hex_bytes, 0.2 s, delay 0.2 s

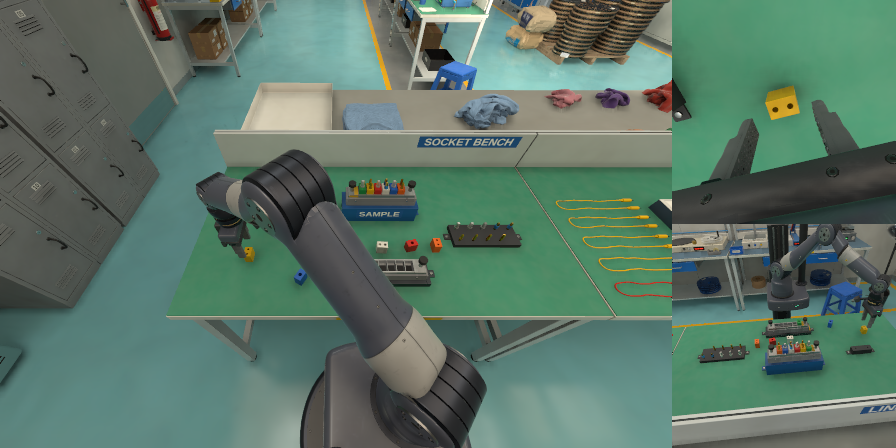R -275 638 425, 0 100 -1, 2 -1 -100, 56. Base. Head 0 52. Camera 713, 0 78 62, 100 0 0

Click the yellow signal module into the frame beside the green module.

8037F98C18008008007D4800800800800800
